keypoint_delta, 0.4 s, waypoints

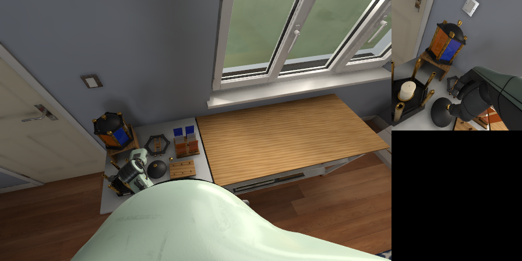R -296 819 343, -1 100 3, -22 -3 97, 22, tips 20 36 149, 31 76 150, 8 77 150, -13 48 79. Base. Camera 1787, 0 82 57, 100 0 0

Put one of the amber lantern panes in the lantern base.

R606504595502499495501500504t500499500i500500500m500500500r500500499 B500500500
